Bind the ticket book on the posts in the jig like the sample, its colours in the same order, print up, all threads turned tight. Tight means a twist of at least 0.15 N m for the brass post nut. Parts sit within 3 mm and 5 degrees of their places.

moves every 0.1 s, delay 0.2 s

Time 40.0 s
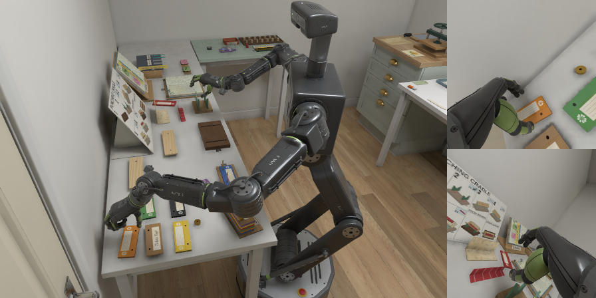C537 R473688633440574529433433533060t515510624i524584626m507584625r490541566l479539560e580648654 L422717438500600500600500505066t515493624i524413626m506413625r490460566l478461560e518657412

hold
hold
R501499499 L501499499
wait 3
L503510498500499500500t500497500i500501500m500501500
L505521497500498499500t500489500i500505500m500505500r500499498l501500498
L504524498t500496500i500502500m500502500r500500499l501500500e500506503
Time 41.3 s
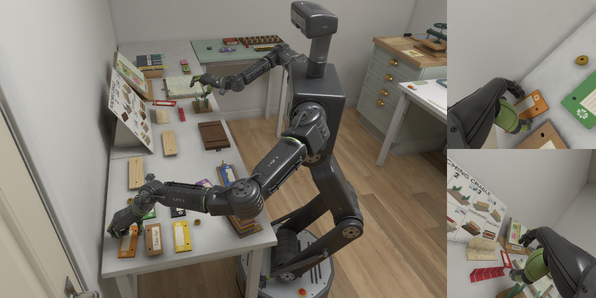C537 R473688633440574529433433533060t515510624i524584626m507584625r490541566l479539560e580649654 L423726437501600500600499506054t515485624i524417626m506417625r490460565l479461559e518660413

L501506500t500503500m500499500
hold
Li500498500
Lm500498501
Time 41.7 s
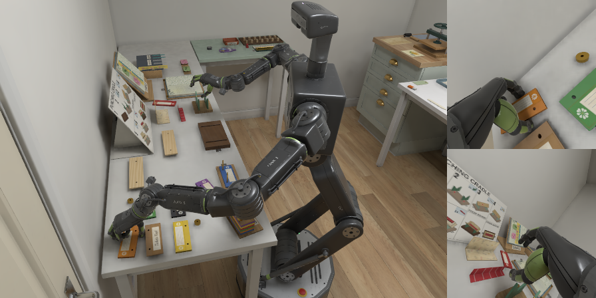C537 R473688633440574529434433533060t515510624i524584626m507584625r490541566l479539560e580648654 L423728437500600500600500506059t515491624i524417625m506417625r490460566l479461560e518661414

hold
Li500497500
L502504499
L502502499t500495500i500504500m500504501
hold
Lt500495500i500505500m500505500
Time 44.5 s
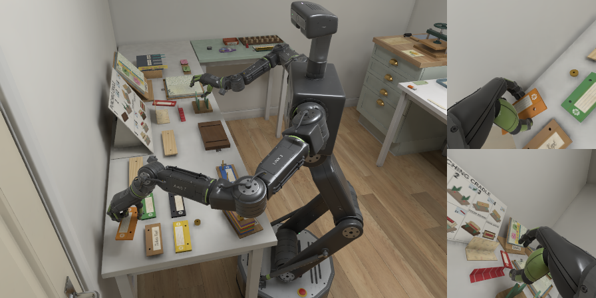C537 R473688633440574529433433533060t515510624i524584626m507584625r490541566l479539560e580648654 L426705439500600500600500497051t515486624i523421626m506421626r491459559l479460554e520654409

L530498526500527499500e512497491
L530500527500527500500
L530500526501527500500
L530500526501527499500
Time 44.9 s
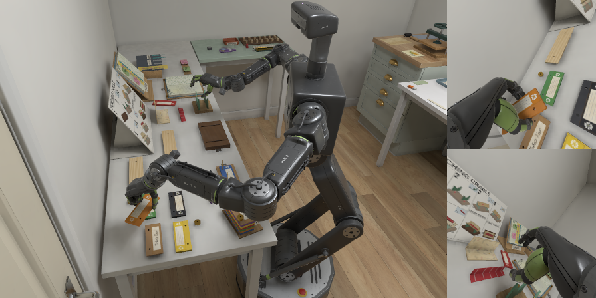C537 R473688633440574529433433533060t515510624i524584626m507584625r490541566l479539560e580648654 L439702450500600499591499458051t515486624i523421626m506421626r491459559l479460554e526650403

L530499526501527499500
L530499526501527500500
L530499527501527500500
L530500527500527500500
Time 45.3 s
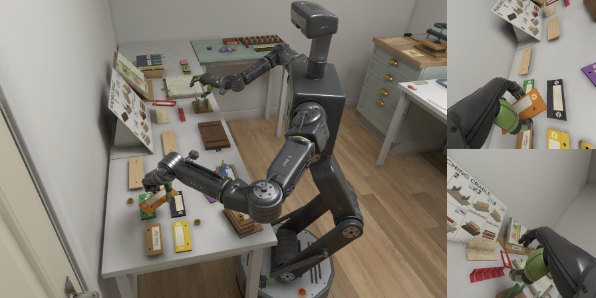C537 R473688633440574529433433533060t515510624i524584626m507584625r490541566l479539560e580648654 L453702463500600500564500423051t515486624i523421626m506421626r491459559l479460554e529651401

L530499527500527500500
L530499526500527499500
L530499525500526499500
L530499525501527500500
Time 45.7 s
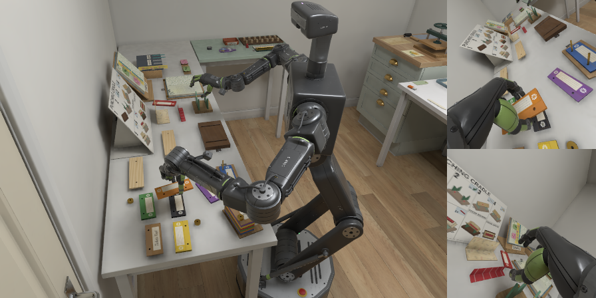C537 R473688633440574529433433533060t515510624i524584626m507584625r490541566l479539560e580649654 L464702473500600500533500406051t515486624i523421626m506421626r491459559l479460554e528652402

L529499525501527500500e488502509
L530500526500527500500e485503512
L529499525500526500500
L530499526500526499500
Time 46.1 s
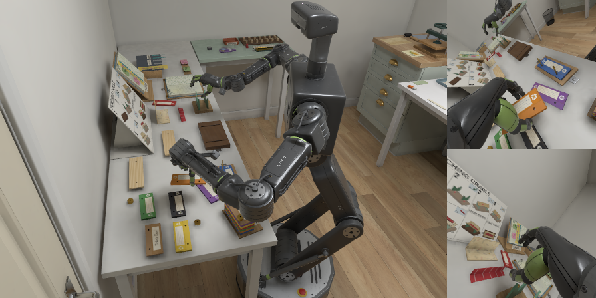C537 R473688633440574529433433533060t515510624i524584626m507584625r490541566l479539560e580649654 L477702484500600500493500400051t515486624i523421626m506421626r491459559l479460554e524654405

L529499525500526499500
L529499525500526500500
L529499525501526500500
L530499525501527500500
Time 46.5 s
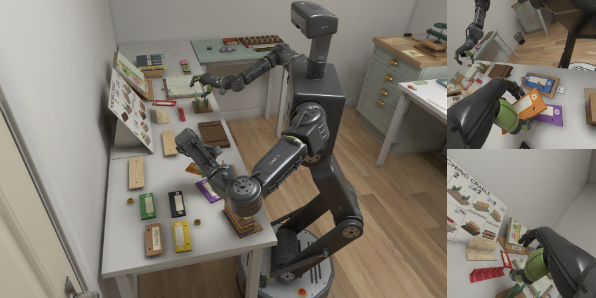C537 R473688633440574529433433533060t515510624i524584626m507584625r490541566l479539560e580649654 L490702495501600500455500411051t515486624i523421626m506421626r491459559l479460554e518657412

L529499525500527500500
L529499525500526500500e479503531
L529499526500526500500
L529500525500526500500
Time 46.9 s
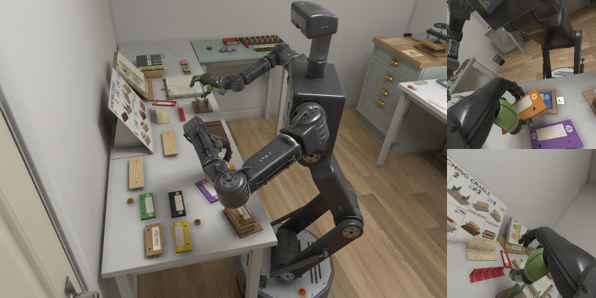C537 R473688633440574529433433533060t515510624i524584626m507584625r490541566l479539560e580649654 L503702507501600500424501435051t515486624i523421626m506421626r491459559l479460554e510660423

L528500524500526499500
L524499520500522499500
L518499515500515500500
L510499507501508500500
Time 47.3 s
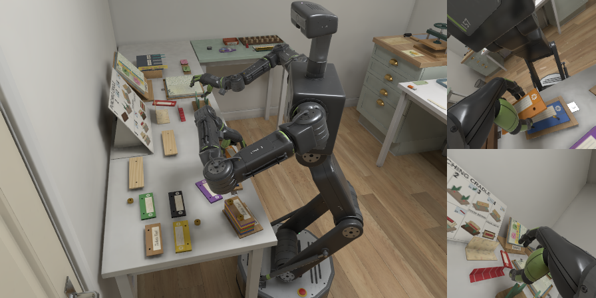C537 R473688634440574529433433533060t515510624i524584626m507584625r490541566l479539560e580649654 L515702518501600500405501469051t515486624i523421626m506421626r491459559l479460554e501662439

L504499501
hold
hold
hold
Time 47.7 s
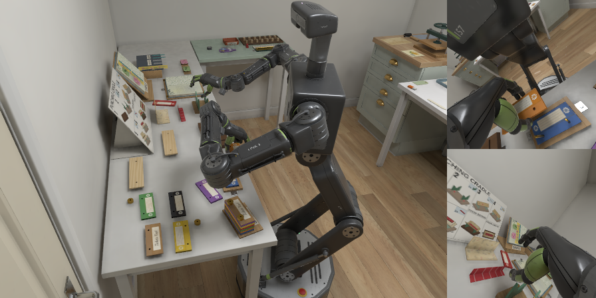C537 R473688633440574529433433533060t515510624i524584626m507584625r490541566l479539560e580649654 L519702521501600500402501480051t515486624i523421626m506421626r491459559l479460554e499663446

hold
L497500491
L492500482502499500500
L488501474503498500500
L486503471503499500500
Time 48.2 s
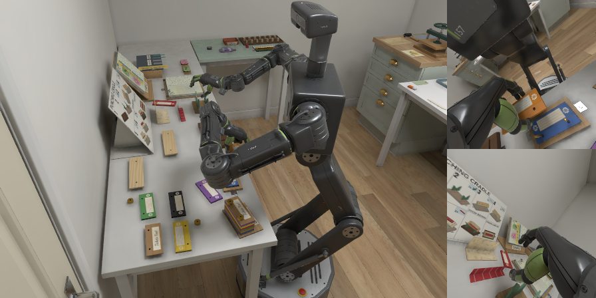C537 R473688634440574529433433533060t515510624i524584626m507584625r490541566l479539560e580649654 L518702520501600500402501480051t515486624i523421626m506421626r491459559l479460554e500663445

L489507478502499500500
L494510489e505500490
L499509496
L500506499
